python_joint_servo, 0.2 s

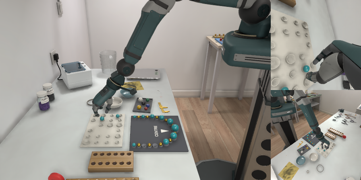R joints -31 69 83 -9 -30, 611 323 51, 21 -23 -95, 58 81 -7, 15, tips 15 25 125, 15 68 126, 6 43 74. Torso joints 769. Camera 172 1036 570, 33 -83 -44, -93 -36 -1
arm.servo_j([-0.536, 1.208, 1.452, -0.162, -0.524])
arm.gripper.move(0.015)
arm.move_thumb(0.015, 0.025, 0.125)
arm.move_index(0.015, 0.068, 0.126)
arm.move_middle(0.006, 0.043, 0.074)
torso.move(0.769)

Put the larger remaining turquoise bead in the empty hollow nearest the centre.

arm.servo_j([-0.531, 1.252, 1.411, -0.166, -0.525])
arm.gripper.move(0.016)
arm.move_index(0.015, 0.069, 0.126)
